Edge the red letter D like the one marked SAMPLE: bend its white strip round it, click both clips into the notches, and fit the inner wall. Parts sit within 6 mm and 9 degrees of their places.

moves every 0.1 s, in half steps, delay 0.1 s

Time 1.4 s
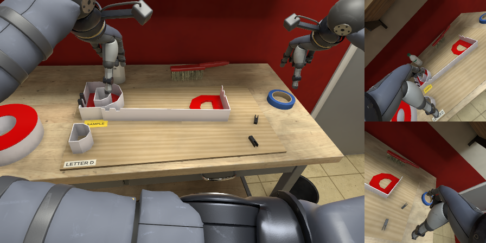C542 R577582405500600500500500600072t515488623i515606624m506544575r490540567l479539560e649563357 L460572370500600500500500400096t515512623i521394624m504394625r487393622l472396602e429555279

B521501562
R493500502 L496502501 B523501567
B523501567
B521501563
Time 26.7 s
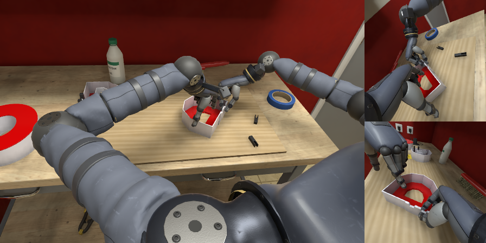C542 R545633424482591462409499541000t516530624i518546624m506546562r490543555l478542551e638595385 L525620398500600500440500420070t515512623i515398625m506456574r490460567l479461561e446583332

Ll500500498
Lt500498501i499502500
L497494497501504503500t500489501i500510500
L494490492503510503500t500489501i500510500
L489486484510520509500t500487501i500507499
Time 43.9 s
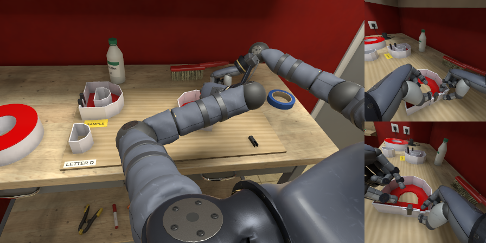C542 R538628437482591462409499541017t515521624i517563626m506545566r490541558l479540553e623590389 L529616417522576561592506460011t515472625i516435626m507456574r490460566l479461560e470600344

R513446494496490501500t500503500r500500504l500499503 L408502472485562508500e359474411
R524454478491480501500t500506500m500501503r500500503 L410502473486564510500e371466401
R542472457484466503500m500500502r500500502l500500502 L412504473486566512500e388460398
R555488436477454505500m500500502l500500502 L414504474487566513500e407454400
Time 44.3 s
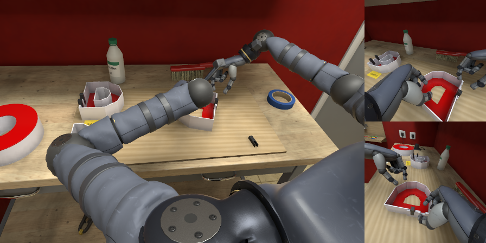C542 R543619432487588454404500527015t515526624i515567625m506544571r490541563l478539556e624587390 L510617410540584537563505422011t515472625i516435626m507456574r490460566l479461560e443593325

R562498421472446503500m500500502r500500502 L412502473489564513500
R563504417470442501500m500500502r500500502l501500502 L412502473492564516500
R557510422473446499500 L413502476494562517500
R551518428475454498500l500500502 L415504476494560517500
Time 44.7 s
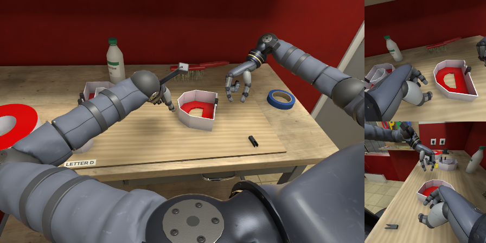C542 R557619415508577437401500488013t515527624i515567625m506543574r490541566l479539559e625590389 L492618403541590512521504402011t515472625i516435626m507456574r490460566l479461560e430584307

R541532444482468496500l500500501 L420504476497562516500
R530546459490480497500e514522490 L420504474501562517500
R519546473496490499500 L420502474503562518500
R512536483 L419504471503564518500
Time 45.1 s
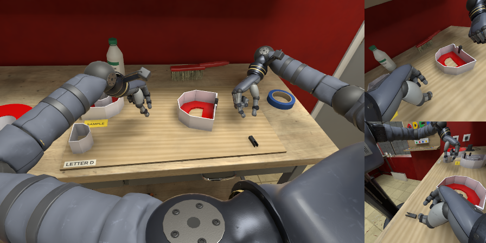C542 R564627405520571433404500472013t515527624i515567625m506543574r490541566l479539560e628595387 L474619397531595496476503403011t515472625i516435626m507456574r490460566l479461560e427581301

R504522493 L420506469505566518500
L418504469507566517500
L418504469510566516500
L418506469510566514500
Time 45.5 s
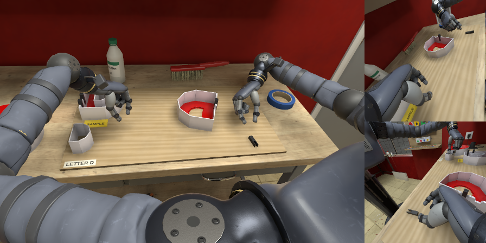C542 R565630404520571433404500472013t515527624i515567625m506543574r490541566l479539560e629596387 L455620391516598489434503425011t515472625i516435626m507456574r490460566l479461560e428582301

L418506467512564514500
L418504469515564513500
L420504469513562511500
L427504472512556508500e507484523
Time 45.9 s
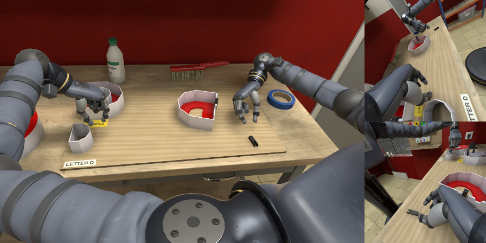C542 R565629404520571433404500472013t515527624i515567625m506543574r490541566l479539560e629596387 L437621384504600495407502463011t515472625i516435626m507456574r490460566l479461560e429581306

L444502477510542508500
L465500484507528504500
L484500492503516503500
hold
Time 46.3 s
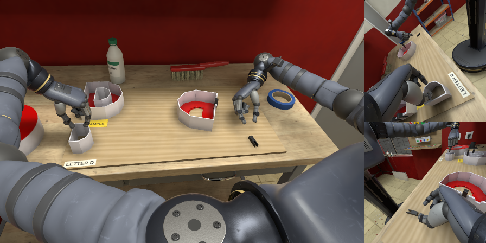C542 R565629404520571433404500472013t515527624i515567625m506543574r490541566l479539560e629596387 L429621381500600501401501485011t515472625i516435626m507456574r490460566l479461560e430579308

hold
hold
R501500498 L500500500i500499500
Lt499507501i500490502m499500508
Lt499521502i500476502m498492528
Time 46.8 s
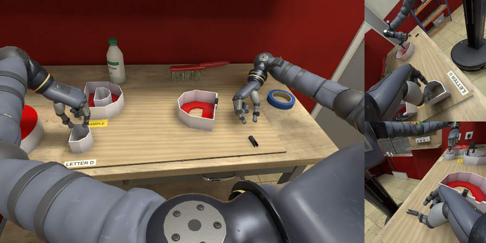C542 R565629404520571433404500472013t515527624i515567625m506543574r490541566l479539560e629597387 L428621381500600500401500486012t515472625i516434626m507456575r490460566l479461560e430579308

Lt500532500i506467499m498467545
Lt501532497i506472497m498448539
Li507483496m502449520
Li504493498m503468504
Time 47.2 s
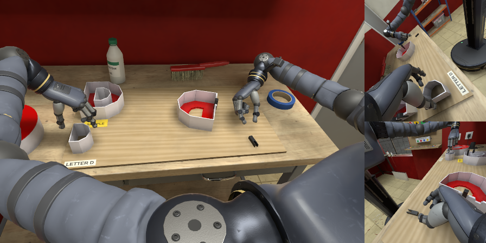C542 R565629404520571433404500472013t515527624i515567625m506543574r490541566l479539560e629597387 L428621381500600500401500486085t515507625i521398625m504416624r490460566l479461560e430579308

Lt500503499m502486500
hold
hold
hold
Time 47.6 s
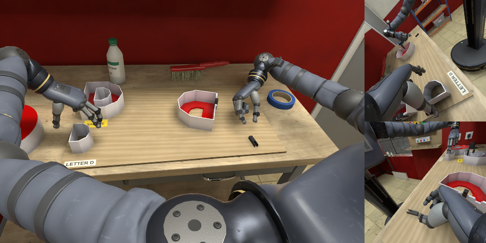C542 R565629404520571433404500472013t515527624i515567625m506543574r490541566l479539560e629597387 L428621381500600500401500486096t515512623i524394624m506394626r490460566l479461560e430579308

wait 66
R502506494
R504516487498500499500
R506526477
R507532471
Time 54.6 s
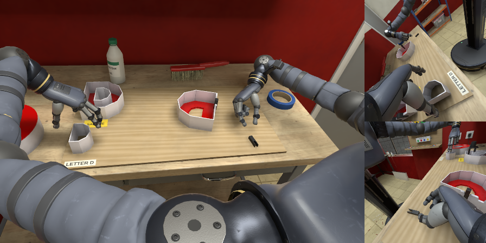C542 R566633401520571432404500472013t515527624i515567625m506543574r490541566l479539560e631599385 L428621381500600500401500486096t515512623i524394624m506394626r490460566l479461560e430579308

R509532473
R508528475t500504500i500497500
R506524481t500505500i500496500
R503520484i500496500
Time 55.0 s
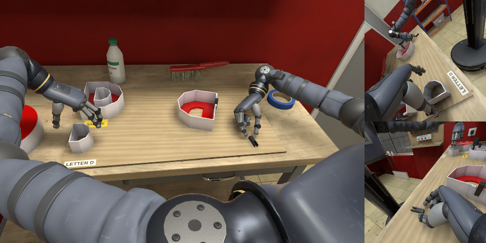C542 R567639396520571432404500472009t515530624i515565625m506543574r490541566l479539560e635602383 L428621381500600500401500486096t515512623i524394624m506394626r490460566l479461560e430579308

R501512490t500504500i500496500
R502506494t500504500i501496500
Rt500504500i501496500
Rt500504500i501495500
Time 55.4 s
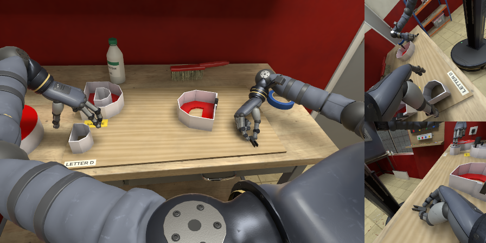C542 R568640395520571432404500472003t515534624i516561625m506543574r490541566l479539560e636603382 L428621381500600500401500486096t515512623i524394624m506394626r490460566l479461560e430579308

Rt500504500
Rt500503499i500497499
Rt500507497i500494497m500500497r500500497l500500498
Rt500506498i500495498l501500497
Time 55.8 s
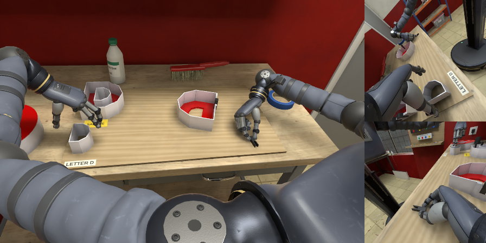C542 R568640395520571432404500472001t515535624i516559625m506543573r490541565l479539559e636603382 L428621381500600500401500486096t515512623i524394624m506394626r490460566l479461560e430579308

Rt500505499m500500497r500500497
Rm500500497r500500497l501501498
Rm500500497l500501498
hold
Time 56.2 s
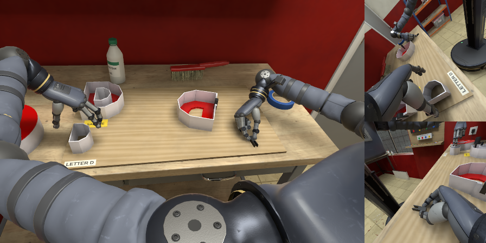C542 R567640395520571432404500472001t515536625i516559625m506544569r490541561l479540555e636603382 L428621381500600500401500486096t515512623i524394624m506394626r490460566l479461560e430579308

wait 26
R500492500 L500508500t500494501i500505501m500502499
R501480498 L500518500t500490501i500509501m500505499
R500462500e508480507 L500530500i500508501m500505500
R500446500 L498538499t499494500i500506500m500506500
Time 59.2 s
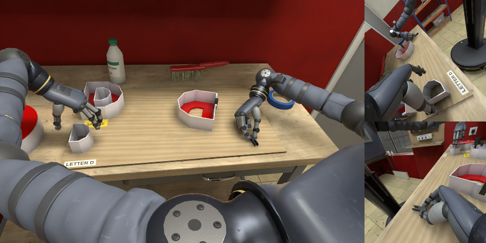C542 R568638395520571432404500472001t515536625i516559625m506544568r490541561l479540555e637601382 L428624381500600500401500486090t516504624i524401625m506398625r490460566l479461560e430581308

R500430500 L498540499t499494500i500506500m500506500
R499422502501500503500 L500534500t500493500i500506500m500505500
R494428511511504504500 L500524500t500493500i500506500m500506500
R486442518523508506500 L500512500t500493500i500506500m500506500
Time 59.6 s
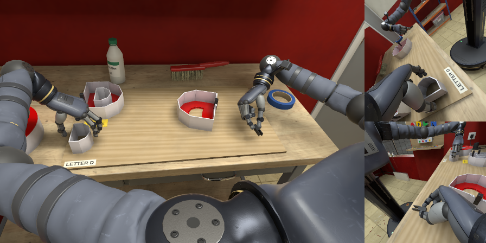C542 R567623395519572433404500472001t515536625i516559625m506544568r490541561l479540555e639596384 L428632381500600500401500485075t515496624i524409625m506404625r490460566l479461560e431584309

R475460530539512509500 Lt500494500i500506500m500505500
R470476541553516513500e520470502 L501502498t500495500i500506500m500505500
R466486546559518513500 Lt500495500i500506500m500505500
R464492545562518510500 Lt500496500i500505500m500505500
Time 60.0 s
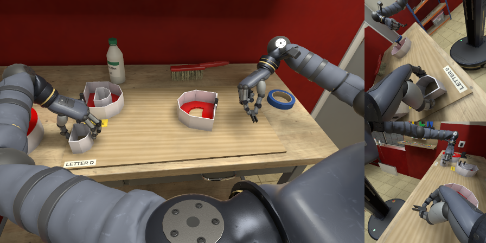C542 R561616404508590458402500482001t515536625i516559625m506544568r490541561l479540555e642590385 L428633381500600500401500485060t515489624i524417625m506412625r490460566l479461560e431584309

R462494544563518508500 Lt500496500i500505500m500505500
R462494544563518506500t500506498i501494499m500500499r499501499 Lt500496500i500505500m500505500
R462496544564518504500t500507498l500500499 Lt500501500i500500501m500505500
R460496544565518502500i501493498m500500498r500501498l500501498 Li500499500m500505500
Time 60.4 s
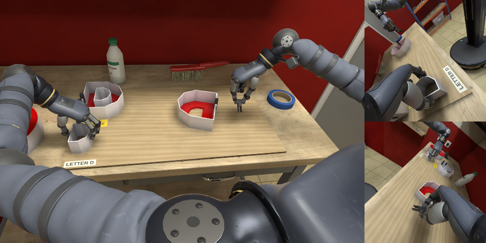C542 R553615415501600502400501495001t515536624i516559626m506544568r490541560l479540555e645587384 L428633381500600500401500485053t515487624i524421625m506418625r490460566l479461560e431584309

R458496543563518500500t500507498i501492498m500501498 Lm500505500
R458498543564518498500m500501498r500501498 Lt500495500i500503499m500501500
R460502544560518497500l500500499 Lt501484498i499507499m500503499r500500498l500500498
R462504540556516495500t501508498m500500499 Lt501476497i499511499m500508498r500500497l500500497
